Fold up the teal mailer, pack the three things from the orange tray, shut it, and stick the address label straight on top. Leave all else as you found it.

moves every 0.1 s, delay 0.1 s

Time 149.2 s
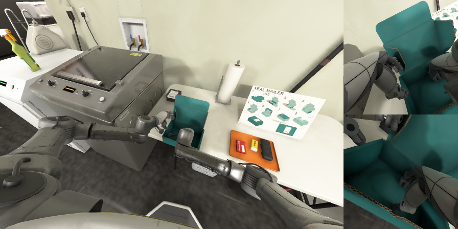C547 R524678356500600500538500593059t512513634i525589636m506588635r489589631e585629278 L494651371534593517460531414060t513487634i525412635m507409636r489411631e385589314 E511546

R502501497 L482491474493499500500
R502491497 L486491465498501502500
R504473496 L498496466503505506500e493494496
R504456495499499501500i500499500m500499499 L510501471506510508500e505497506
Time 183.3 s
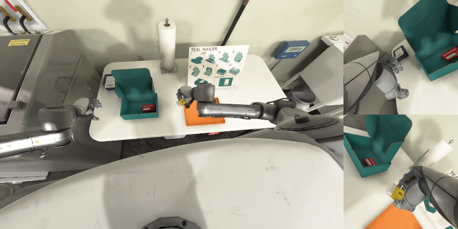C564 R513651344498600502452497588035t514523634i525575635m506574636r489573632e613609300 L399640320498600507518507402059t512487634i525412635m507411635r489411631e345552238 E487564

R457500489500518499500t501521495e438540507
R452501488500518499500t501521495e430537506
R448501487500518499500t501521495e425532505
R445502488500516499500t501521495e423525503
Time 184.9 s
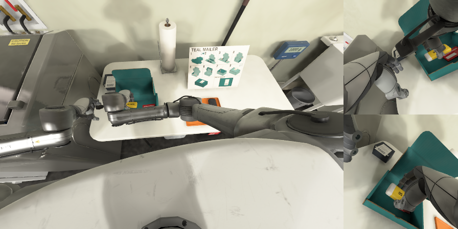C564 R431655344501600503491497600035t514523634i525575635m506574636r489573632e522612313 L399640320499600507518507402059t512487634i525412635m507411635r489411631e347552238 E487564

R498505521t500522495r500495498e497484515
R501502512t500522495e500493507
R502501503500500501500t500521495r500496499e500498502
Rt500522495m500494498r500497499
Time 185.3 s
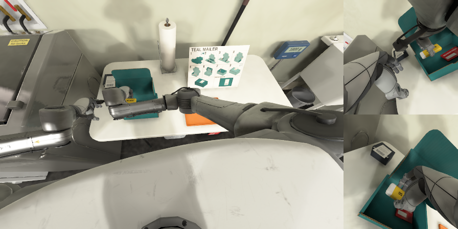C564 R429657349501600502491498600035t514523634i525575635m506574636r489572631e521608317 L399640320499600507518507402059t512487634i525412635m507411635r489411631e346552238 E487564

Rt500522495
R501499500t500522495
Rt500522495
R501502500t500522495e498497502
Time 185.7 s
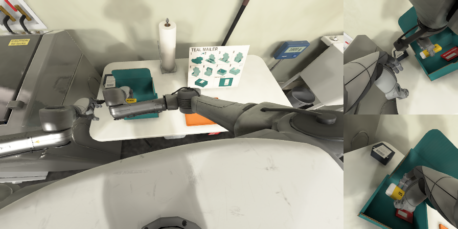C564 R429657349500600502491498600035t514523634i525575635m506574636r489573631e521608317 L399640320499600507518507402059t512487634i525412635m507411635r489411631e346552238 E487564

R501510500t500522495e498494505
R501520502t500522495e497495503
R501531503t500522495e495495502
R500538503t500522495e493494502
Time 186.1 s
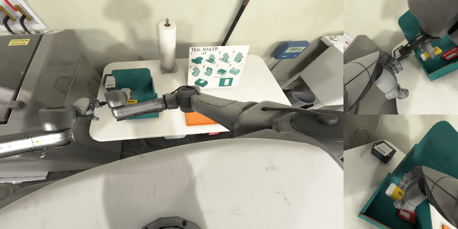C564 R429663350500600503491498600035t514523634i525575635m506574636r489573631e521607318 L399640320499600507518507402059t512487634i525412635m507411635r489411631e346552238 E487564

R500540502t500522495e490492502
R501537501t499522495e489491501
R501532500t499522495e488491500
R502524499t499522495e489494498
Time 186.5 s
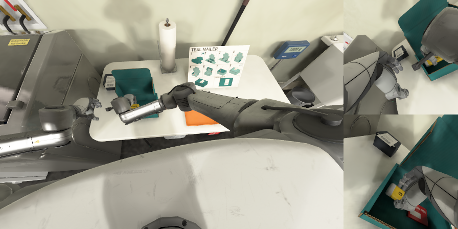C564 R429680351501600503491498600035t514523634i525575635m506574636r489573631e517604319 L399640320499600507518507402059t512487634i525412635m507411635r489411631e346552238 E487564

R502515499t499522495e492499496
R501508499t499522495
Rt499522495
Rt499522495
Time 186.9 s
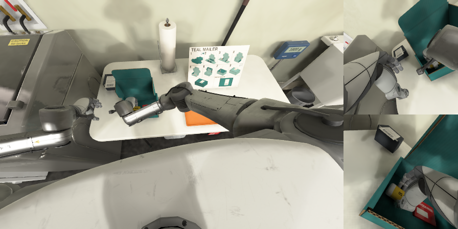C564 R429686351500600502491498600035t514523634i525575635m506574636r489573631e514603318 L399640320499600507518507402059t512487634i525412635m507411635r489411631e346552238 E487564

Rt499522495
Rt499522495
Rt499522495
R502499499t499522495
R503499499t499522495
Rt499522495
Rt499522495
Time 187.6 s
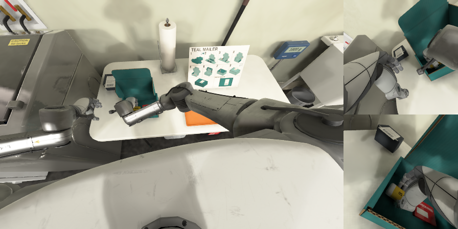C564 R429686351500600502491498600035t514523634i525575635m506574636r489573631e515603318 L399640320499600507518507402059t512487634i525412635m507411635r489411631e346552238 E487564

Rt499522495
Rt499522495i499489498
Rt499516496i499492498m500495498r500498499
Rt500506499i500497499m500498499r500499500
Rt500499500i500501500m500501500r500501500
hold
Ri500501500m500501500r500501500
Rt500499500i500501500m500501500r500501500
Rt500497500i500503500m500503500r500503500
Rt499494500i500506500m500508500r500508500
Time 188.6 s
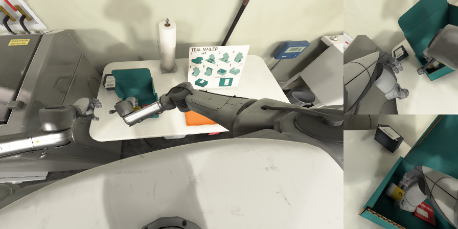C564 R429686351500600502491498600041t514520634i525577635m507577636r489575631e515603318 L399640320499600507518507402059t512487634i525412635m507411635r489411631e346552238 E487564

Rt499493500i500509500m500510500r500512500
Rt499492500i500510500m500511500r500513500
Rt499491500i500511500m500511500r500512500
Ri500509500m500509500r500509500
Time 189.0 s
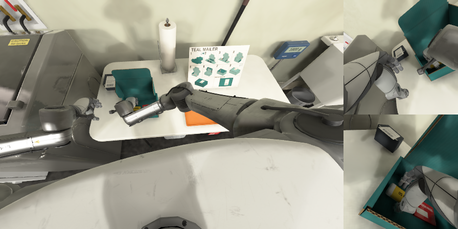C564 R429686351500600502491498600063t512511634i525590636m507590636r489591632e515603318 L399640320499600507518507402059t512487634i525412635m507411635r489411631e346552238 E487564

hold
hold
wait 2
R501498499
R501490499
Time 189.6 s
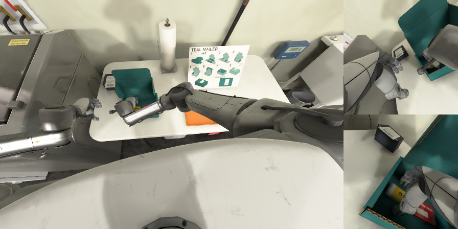C564 R429686351500600502491498600072t511507634i525595636m507595636r489596632e515603318 L399640320499600507518507402059t512487634i525412635m507411635r489411631e346552238 E487564

R501480500
R502468500
R502458499e506482518
R501452494e505479519
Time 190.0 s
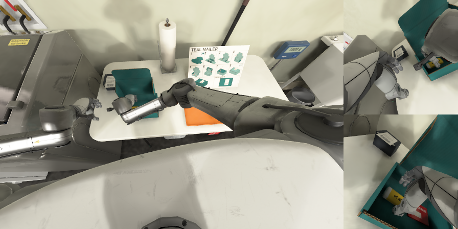C564 R429674351500600503491497600072t511507634i525595636m507595636r489596632e518599324 L399640320499600507518507402059t512487634i525412635m507411635r489411631e346552238 E487564

R502453488e504481515
R503462481e503488509
R505471476e502493505
R514478473e509498506
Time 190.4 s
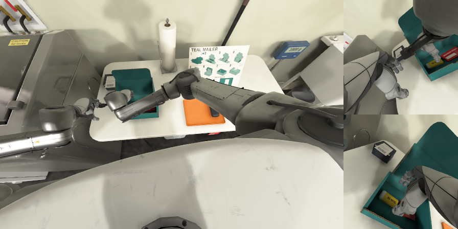C564 R430659344500600503491497600072t511507634i525595636m507595636r489596632e521594329 L399641320499600507518507402059t512487634i525412635m507411635r489411631e346552238 E487564

R526481475
R541487483
R552493491e543503512
R558497496e549501512
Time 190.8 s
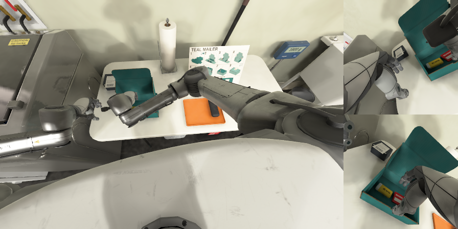C564 R442653337499600503491497600072t511507634i525595636m507595636r489596632e529594332 L399640320499600507518507402059t512487634i525412635m507411635r489411631e346552238 E487564

R560498497e552500510
R560499498e554499508
R560499499499499499500e555496506
R560499501500497499500e558492504
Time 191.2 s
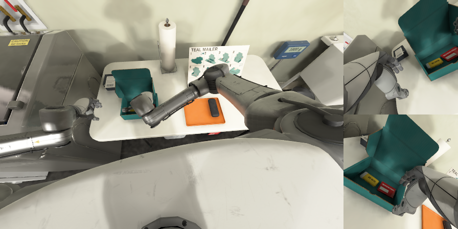C564 R469652337499600503490497600072t511507634i525595636m507595636r489596632e556594336 L399640320499600507518507402059t512487634i525412635m507411635r489411631e346552238 E487564

R560499502500495499500e561487502
R560499504499491499500e565480500
R559499506499488499500e568474496
R559499507500486500500e570468491
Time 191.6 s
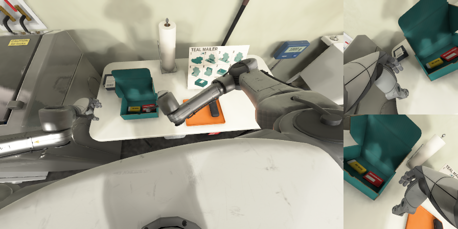C564 R490651338500600503481497598072t511507634i525595636m507595636r489596632e576589337 L399640320499600507518507402059t512487634i525412635m507411635r489411631e346552237 E487564

R559499508500485500500e570464485
R558499508499484500500e568461480
R556499508499482500500e563460474
R551500508500482500500e555462472
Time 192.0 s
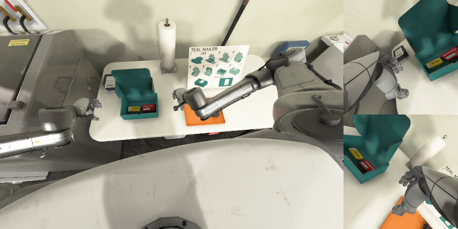C564 R516651342499600503456497590072t511507634i525595636m507595636r489596632e611571328 L399640320499600507518507402059t512487634i525412635m507411635r489411631e345552237 E487564

R547502507500482500500e545463473
R543503506499481500500
R539503506499481501500
R536503505499481501500
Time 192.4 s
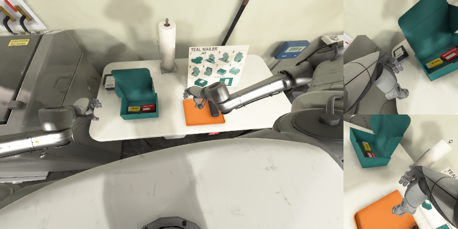C564 R532652344499600502436498577072t511507634i525595636m507595636r489596632e624560320 L399640320499600507518507402059t512487634i525412635m507411635r489411631e345552238 E487564

R535504505500481500500
R533505505500481500500
R531505505499481500500
R530505505499481500500
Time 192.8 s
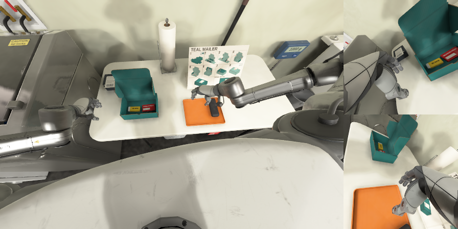C564 R547654347498600502416498554072t511507634i525595636m507595636r489596632e634550310 L399640320499600507518507402059t512487634i525412635m507411635r489411631e345552238 E487564

R529505505500481500500
R529506505500481501500
R529506505499481500500
R530508505499481500500
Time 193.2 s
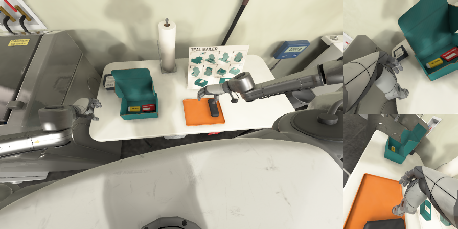C564 R559657349498600501404497528072t511507634i525595636m507595636r489596632e636547307 L399640320499600507518507402059t512487634i525412635m507411635r489411631e345552238 E487564

R530509505500481500500
R531513504500481500500
R531516505500482499500
R527516504499486499500
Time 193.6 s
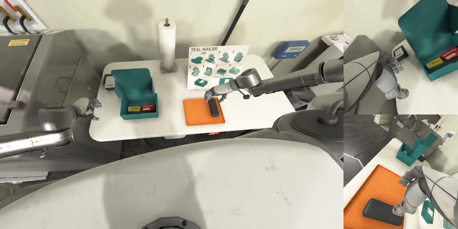C564 R572662351497600501400497501072t511507634i525595636m507595636r489596632e635550308 L399640320499600507518507402059t512487634i525412635m507411635r489411631e345552238 E487564

R520513503499491499500
R510507501500495500500
hold
hold
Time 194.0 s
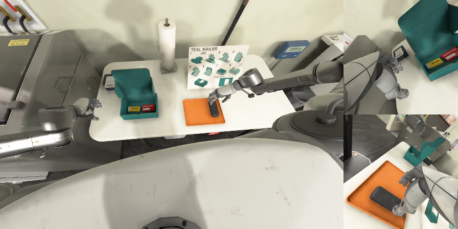C564 R577666352497600500400497492072t511507634i525595636m507595636r489596632e634552309 L399640320499600507518507402059t512487634i525412635m507411635r489411631e345552237 E487564

hold
hold
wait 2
R499499499
hold
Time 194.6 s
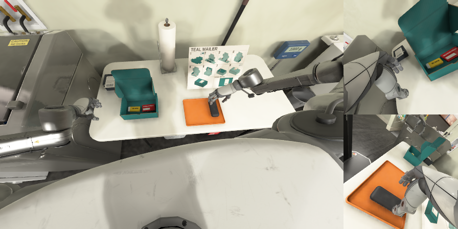C564 R577665352497600500400497492072t511507634i525595636m507595636r489596632e634552309 L399640320498600507518507402059t512487634i525412635m507411635r489411631e345552237 E487564

hold
hold
R500506499500501500500
R500514499
R500524499500502500500
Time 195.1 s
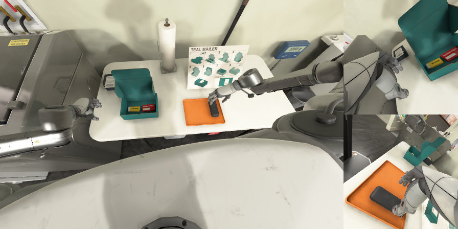C564 R577667352497600500400497493072t511507634i525595636m507595636r489596632e633555309 L399640320499600507518507402059t512487634i525412635m507411635r489411631e345552238 E487564

R501530499
R501531499
R500526499
R500519499501501499500
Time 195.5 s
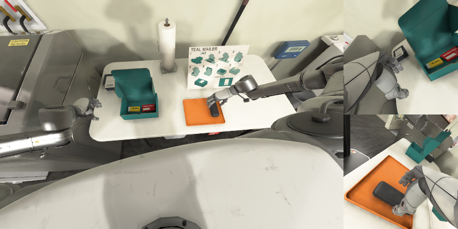C564 R577679352497600500400497494072t511507634i525595636m507595636r489596632e631565310 L398640320499600507518507402059t512487634i525412635m507411635r489411631e345552237 E487564

R500513499
R500506499
hold
hold
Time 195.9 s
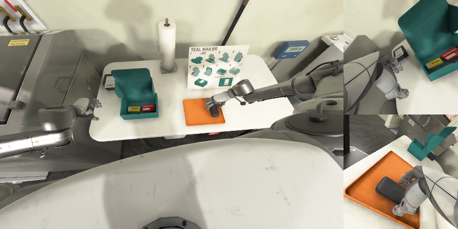C564 R577684352498600500400498495072t511507634i525595636m507595636r489596632e630567310 L399640320499600507518507402059t512487634i525412635m507411635r489411631e345552237 E487564

hold
Rt500502500i500497500m500497500r500497500
Rt501503500i500495500m500495500r500496500
Rt501503500m500495500r500496500
Rt501503500i500495500m500495500r500495500
Rt501503500i500495500m500495500r500495500
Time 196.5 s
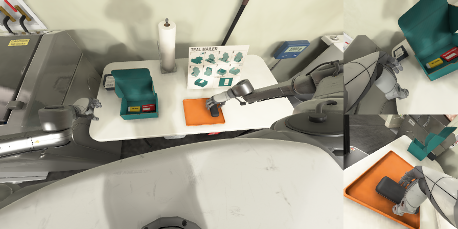C564 R577684352498600500400498495065t512509634i525590636m507590636r489592632e630567310 L399640320499600507518507402059t512487634i525412635m507411635r489411631e345552238 E487564

Rt501503500i500495500m500495500r500495500
Rt501504500i500495500m500494500r500495500
Rt501504500i500495500m500494500r500495500
Rt501504500i500495500m500500499r500495500
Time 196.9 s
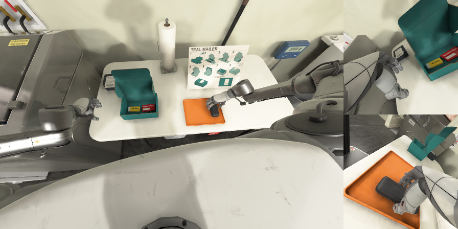C564 R577684352498600500400498495055t512513634i525584636m507584636r489585632e630567310 L399640320499600507518507402059t512487634i525412635m507411635r489411631e345552238 E487564

Rt500501500i500499500m500499500r500494500
Rt500509499i500497499m500497499r500499500
Rt501517498i500492499m500494499r500498499
Rt502522496i499490498m500493498r500497499
Rt501521497
R499499499t501522497i499488498m500492499
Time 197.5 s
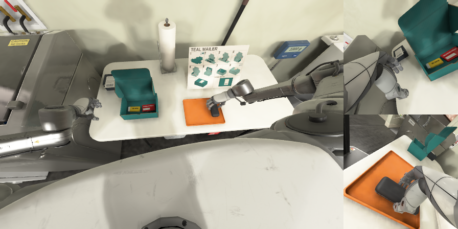C564 R577684352498600500400498495051t513515634i525582635m507582635r489583631e630567310 L399640320499600507518507402059t512487634i525412635m507411635r489411631e345552237 E487564

Rt501521497
Rt501522496
Rt501522496
Rt501522497
R500495499t501522497
R500487499t501522497
R498475499t501522496
R495463498500502500500t501522496
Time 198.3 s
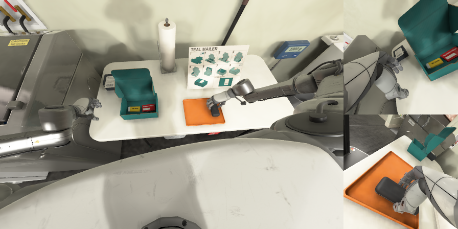C564 R577681352498600500400498495051t513515634i525581635m507582636r489583631e631563310 L398640320498600507518507402059t512487634i525412635m507411635r489411631e345552237 E487564

R491458498500504501500t501522496
R486462497499507501500t501522497
R480469496499510501500t501522497
R475474495499513501500t501522497
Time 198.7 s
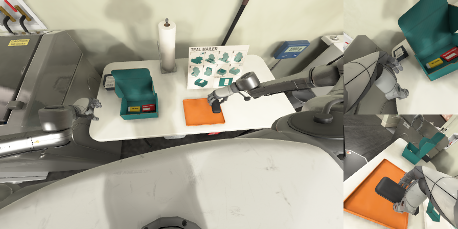C564 R574667351497600500400497501051t513515634i525581635m507582636r489583631e634554308 L399640320499600507518507402059t512487634i525412635m507411635r489411631e345552238 E487564

R473479495499515501500t501522496
R472483494499517501500t501522496
R471487495500518501500t501522497
R471490494500518501500t501522497m499492498
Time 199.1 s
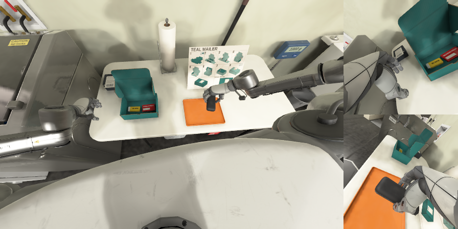C564 R561658349497600499403497525051t513515634i525581635m507582636r489583631e636548307 L399640320499600507518507402059t512487634i525412635m507411635r489411631e345552238 E487564

R472492494499518501500t501522497
R472493494499519501500t501522497
R472494495500519501500t501522496
R472494494500518501500t501522496m500493498
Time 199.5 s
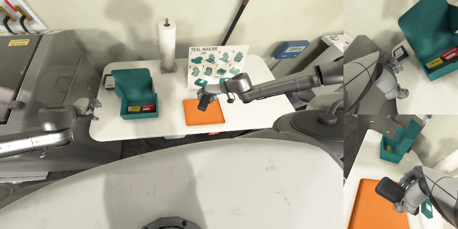C564 R551655348496600499412497547051t513515634i525581635m506582636r489582631e635550308 L399640320498600507518507402059t512487634i525412635m507411635r489411631e345552238 E487564

R471494494500518501500t501522496
R469494493500518501500t501522497e489517513
R467495493500518501500t501522497e483520518
R465495494500518501500t501522497
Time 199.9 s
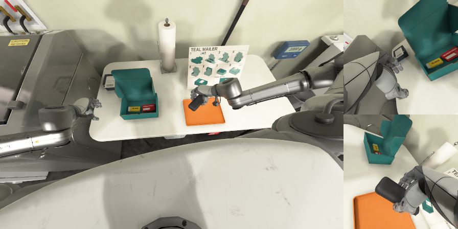C564 R537653345494600500430496571051t513515634i525581635m506582635r489582631e630558313 L399640320498600507518507402059t512487634i525412635m507411635r489411631e345552238 E487564

R463496494500518500500t501522496
R460497493500517500500t501522496
R455497491500517500500t501522496e460536527
R451498491500517501500t501522497e451538528
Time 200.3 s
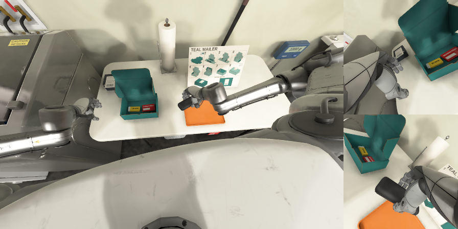C564 R522652343493600500451497587051t513515634i525581635m506582635r489582631e618571322 L399640320499600507518507402059t512487634i525412635m507411635r489411631e345552238 E487564

R448499491500516501500t501522497e443539527
R445500490500516500500t501522497e436540524
R444500490500515500500t501522496e432538519
R444500490500514500500t501522496e430534514
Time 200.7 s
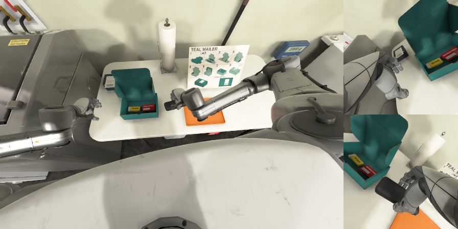C564 R500652340492600501473497596051t513515634i525581635m506582635r489582631e593587332 L399640320498600507518507402059t512487634i525412635m507411635r489411631e346552237 E487564

R444501493500512500500t501522496e431529509
R444501495500509500500t501522497e433522505
R445501498500506500500t501522497e438515502
R446501501500504500500t501522497e442509501
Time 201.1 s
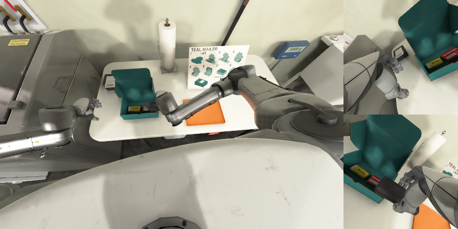C564 R477653337493600501489498599051t513515634i525581635m506582635r489582631e566597334 L399640320499600507518507402059t512487634i525412635m507411635r489411631e346552238 E487564

R446501505t501522496e446504500
R447501507t500522496e449501499
R455502514t500522496e459498498
R469506523t500522497e474496499
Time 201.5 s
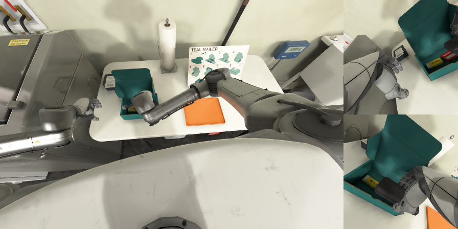C564 R457653339493600501492498600051t513515634i525581635m506582635r489582631e550598334 L399640320499600507518507402059t512487634i525412635m507411635r489411631e346552238 E487564

R483507527t500522497e487494501
R494507524t500522497e496496502
R500504516t500522496e500498502
R502501508t500522496e501499501
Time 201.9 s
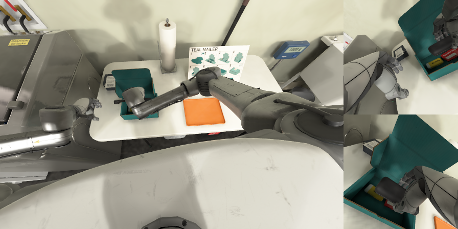C564 R448657349493600501491498600051t513514634i525581635m506582635r489582631e542596334 L399641320499600507518507402059t512487634i525412635m507411635r489411631e346552238 E487564

R501499502t500522496e501499500
R501499500501500501500t500522497
Rt500522497
Rt500522497
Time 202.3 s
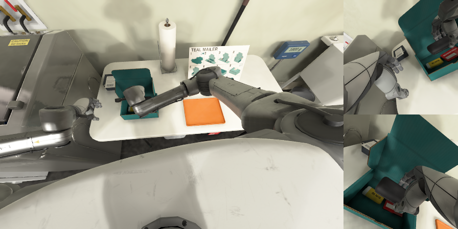C564 R448657351492600502491497600051t513515634i525581635m506582635r489582631e542596334 L399641320499600507518507402059t512487634i525412635m507411635r489411631e346552238 E487564

R502503500t500522496
R501511502t500522496
R501522503t500522496
R501534504t500522497e495512492
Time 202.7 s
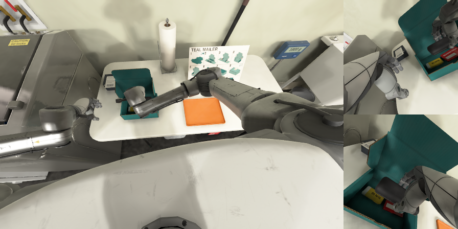C564 R448661352492600502491497600051t513515634i525581635m506582635r489582631e542599332 L399641320499600507518507402059t512487634i525412635m507411635r489411631e346552238 E487564

R501539503t500522497e494514490
R501537502t500522497e493515488
R501530500t500522496e495512489
R501519499t500522496
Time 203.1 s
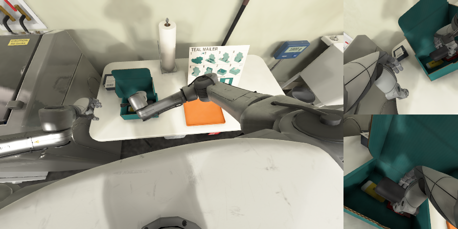C564 R448676353493600502491498600051t513514634i525581635m506582635r489582631e540604328 L399640320499600507518507402059t512487634i525412635m507411635r489411631e346552237 E487564

R501510498t500522496
Rt500522497
Rt500522497
Rt500522497
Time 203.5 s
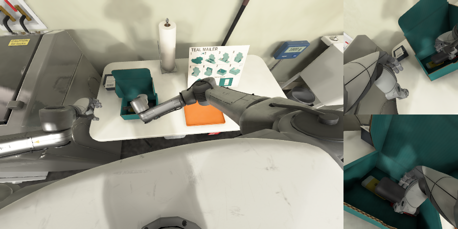C564 R448680353492600502491497600051t513515634i525581635m506582635r489582631e540605327 L399641320499600507518507402059t512487634i525412635m507411635r489411631e346552238 E487564

Rt500522496
Rt500522496
Rt500522496
R502499500t500522497
Rt499522497
R502499499t499522497
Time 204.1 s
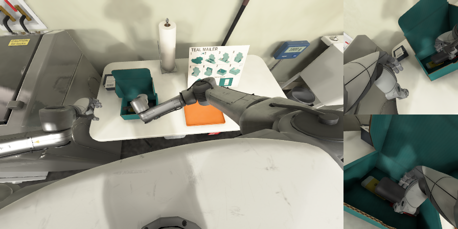C564 R448680353492600502491497600051t513514634i525581635m506582635r489582631e540605327 L399641320499600507518507402059t512487634i525412635m507411635r489411631e346552238 E487564

Rt499522496
Rt499522496
Rt499517498i499492499m500494499r500498500
Rt500506500i500497500m500498500r500499500
Rt500499500i500501500m500501500r500501500
hold
Ri500501500m500501500r500501500
